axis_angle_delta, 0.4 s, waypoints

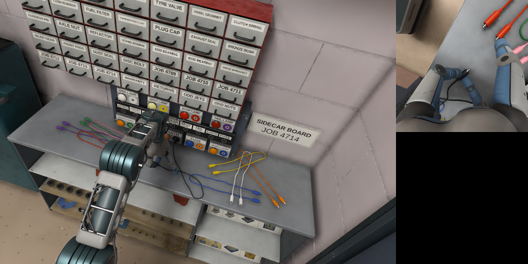R 722 38 749, 1 0 -100, 99 -14 1, 7, tips 0 -13 156, 99 0 155, 0 13 156, -99 0 155. Base. Camera 87 -231 1644, 70 12 -70, 31 -94 14

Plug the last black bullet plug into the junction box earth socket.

position: -2.4 -3.1 0.6; rotation: 0.01 0.01 -1.00 32.1; gripper: 0.0; thumb: 0.0 1.0 -0.5; index: -0.2 0.0 0.0; middle: 0.0 -1.7 -1.0; ring: 0.2 0.0 0.1
base: 0.0 0.0 0.0
